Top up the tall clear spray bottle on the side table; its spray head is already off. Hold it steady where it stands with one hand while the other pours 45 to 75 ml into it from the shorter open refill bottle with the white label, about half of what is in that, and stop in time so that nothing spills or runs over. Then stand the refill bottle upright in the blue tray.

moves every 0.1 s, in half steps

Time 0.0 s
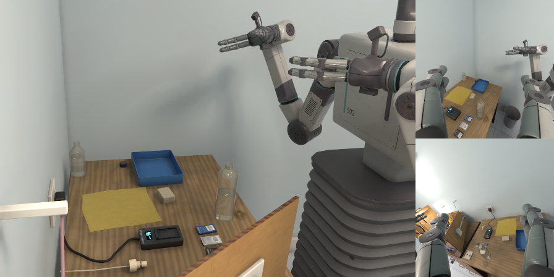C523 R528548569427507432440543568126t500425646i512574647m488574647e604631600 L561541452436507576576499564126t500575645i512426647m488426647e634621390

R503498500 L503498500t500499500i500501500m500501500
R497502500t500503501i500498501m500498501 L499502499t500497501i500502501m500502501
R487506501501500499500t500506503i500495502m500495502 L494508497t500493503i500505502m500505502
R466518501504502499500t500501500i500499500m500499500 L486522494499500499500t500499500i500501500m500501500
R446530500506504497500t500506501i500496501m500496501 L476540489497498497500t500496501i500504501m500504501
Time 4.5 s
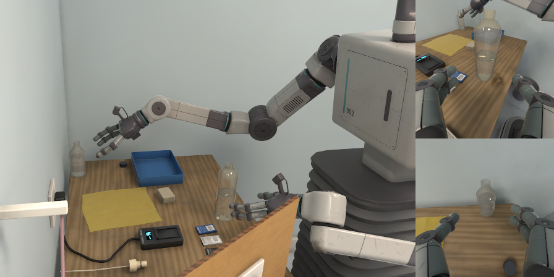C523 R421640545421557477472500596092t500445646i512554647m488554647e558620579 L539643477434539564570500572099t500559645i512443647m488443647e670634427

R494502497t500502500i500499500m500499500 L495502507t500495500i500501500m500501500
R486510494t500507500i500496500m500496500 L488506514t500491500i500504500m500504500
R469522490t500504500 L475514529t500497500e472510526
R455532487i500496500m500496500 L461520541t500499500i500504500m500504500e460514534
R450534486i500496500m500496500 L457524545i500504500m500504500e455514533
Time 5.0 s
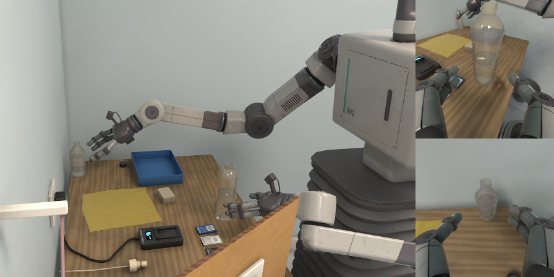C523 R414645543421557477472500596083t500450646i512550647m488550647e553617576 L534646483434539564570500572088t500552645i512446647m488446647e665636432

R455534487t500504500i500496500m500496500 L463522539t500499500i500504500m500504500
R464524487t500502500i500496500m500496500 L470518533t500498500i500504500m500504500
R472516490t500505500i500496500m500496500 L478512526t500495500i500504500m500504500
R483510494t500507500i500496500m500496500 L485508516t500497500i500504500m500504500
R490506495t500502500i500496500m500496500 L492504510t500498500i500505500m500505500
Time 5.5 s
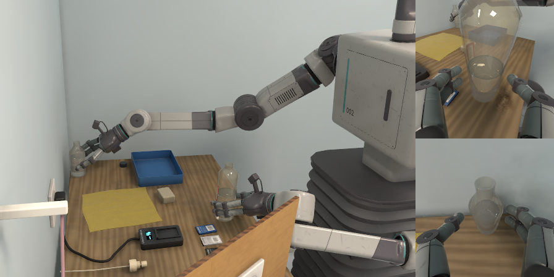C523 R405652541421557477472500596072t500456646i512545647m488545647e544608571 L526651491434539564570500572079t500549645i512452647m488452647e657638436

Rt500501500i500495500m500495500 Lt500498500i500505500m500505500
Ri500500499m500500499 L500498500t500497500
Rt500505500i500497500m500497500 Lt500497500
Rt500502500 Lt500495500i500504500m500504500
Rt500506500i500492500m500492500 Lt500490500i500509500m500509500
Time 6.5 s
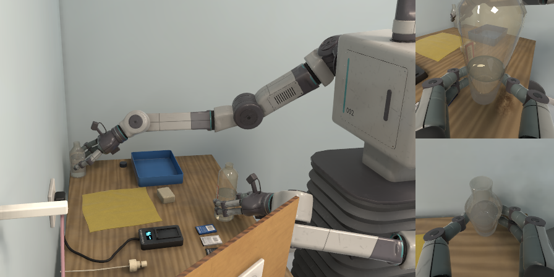C523 R404653541421557477472500596047t500467646i512531647m488531647e543607570 L525651492434539564570500572053t500536645i512467646m488465647e656638436

Rt500517495i500486497m500486497 Lt500485497
Lt500483497i500511499m500514498
Rt500514497 Li500511498
hold
Ri500490498
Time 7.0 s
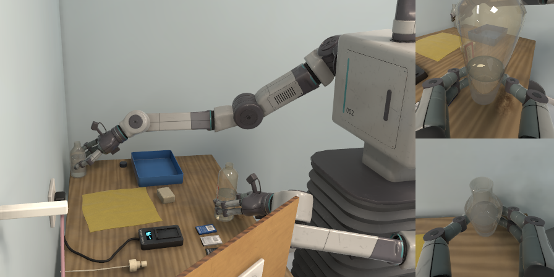C523 R404653541421557477472500596042t500470645i512528646m488529646e543607570 L525651492434539564570500572051t500535645i512468646m488466647e656638436

hold
hold
hold
hold
R503494497
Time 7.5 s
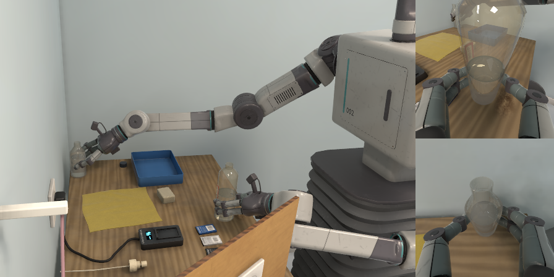C523 R404653541421557477472500596042t500470645i512528646m488529646e543607570 L525651492434539564570500572051t500535645i512468646m488466647e656638436

hold
hold
hold
R506484500
R508470500
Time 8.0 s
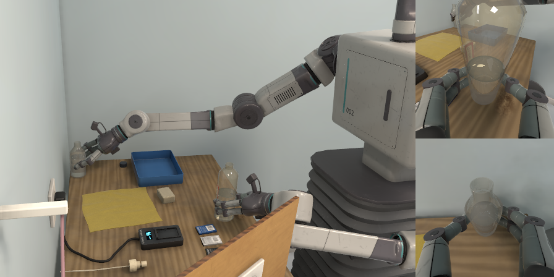C523 R404652540421557477472500596042t500470645i512528646m488529646e543607570 L525651492434539564570500572051t500535645i512468646m488466647e656638436

R521452500497496494500e505504526
R537440496495490486500
R560432494494486478500
R581434491493482474500
R594442490493482474500
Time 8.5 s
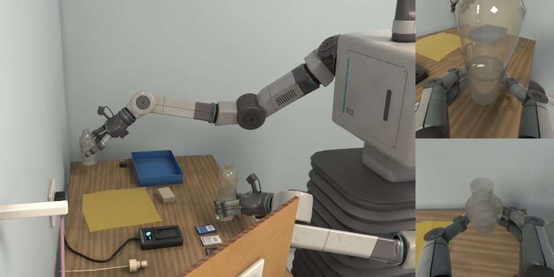C523 R415639539431566469465507593042t500470645i512528646m488529646e547610579 L525651492434539564570500572051t500535645i512468646m488466647e656638436

R600448490491484476500e528520534
R604458486493484477500e531522528
R605462485494484478500e531520528
R605466485495486480500e531516528
R604470483494486481500e531516525
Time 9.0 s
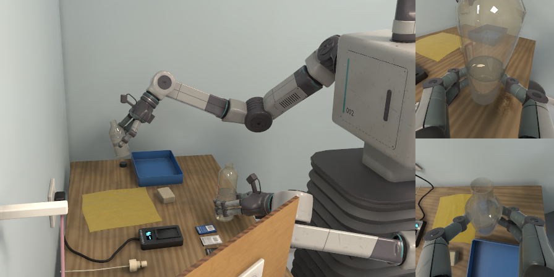C523 R441629536450575457456520588042t500470645i512528646m488529646e556616588 L525651492434539564570500572051t500535645i512468646m488466647e656638436

R608474482492486480500e532516523
R608476482492486480500e530516521
R606478479494488481500e530514518
R607480478495488483500e530514516
R606482476495488483500e531514510
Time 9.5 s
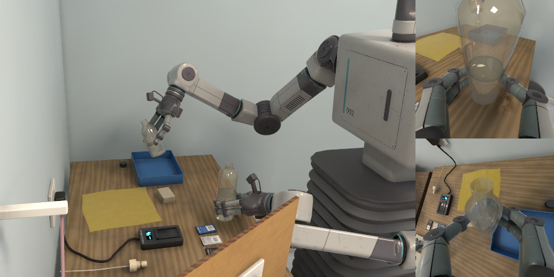C523 R469624531467579449451532581042t500470645i512528646m488529646e565621594 L525651492434539564570500572051t500535645i512468646m488466647e656638436

R606484476495488480500e529514508
R604484475494488481500e529514506
R607486472494488481500e531516504
R608488469494486481500
R605488467494486481500e523502522
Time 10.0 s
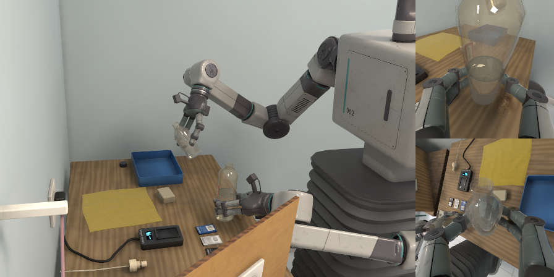C523 R496621525485581443449543574042t500470645i512528646m488529646e574625596 L525651492434539564570500572051t500535645i512468646m488466647e656638436

R602490464494486481500e520496528
R601492462495488480500e517490533
R602494458495486480500e516496518
R600494452494486478500e511496515
R594498446493484477500e504498507
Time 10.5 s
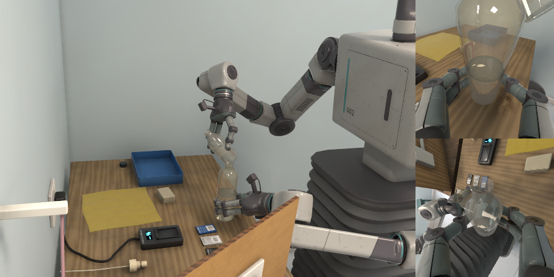C523 R522620515505579439449555566042t500470645i512528646m488529646e579624603 L525651492434539564570500572051t500535645i512468646m488466647e656638436

R590500442493484477500
R576500438493484477500
R565502435493484477500
R547502438492486480500t500515496i500489497
R531502448495490483500
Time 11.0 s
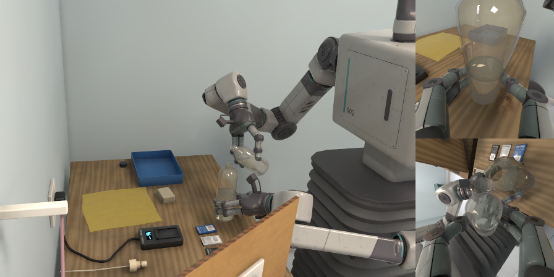C523 R541621500528572436453568556042t500470645i512528646m488529646e579626597 L525651492434539564570500572051t500535645i512468646m488466647e656638436

R517500463498492489500
R509500478497496494500
R505500490497498497500e493498498
hold
hold
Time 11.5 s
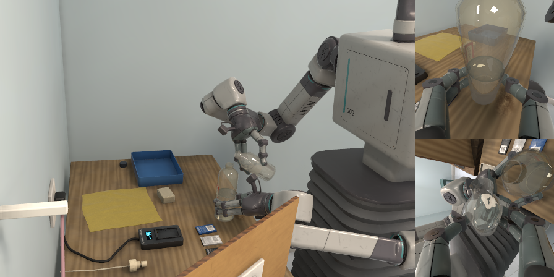C523 R543622494535569436455572553042t500470645i512528646m488529646e577627593 L525651492434539564570500572051t500535645i512468646m488466647e656638436

R501496499
hold
hold
hold
R501500499
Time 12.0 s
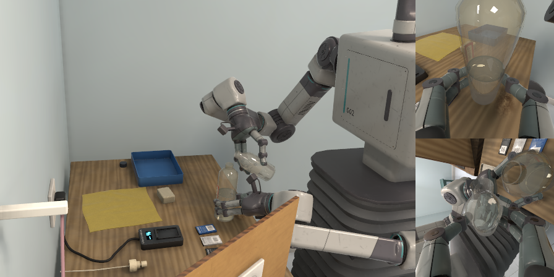C523 R543622494535568436455572553042t500470645i512528646m488529646e576627593 L525651492434539564570500572051t500535645i512468646m488466647e656638436

hold
hold
R503496500
hold
hold
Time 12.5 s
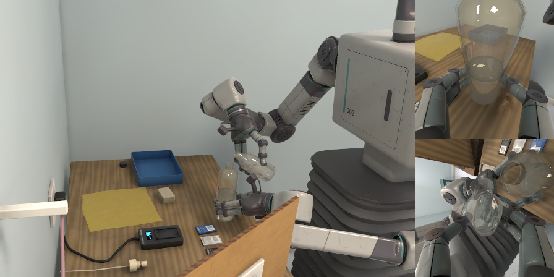C523 R543622494535568436455572553042t500470645i512528646m488529646e577627593 L525651492434539564570500572051t500535645i512468646m488466647e656638436

hold
hold
hold
hold
hold
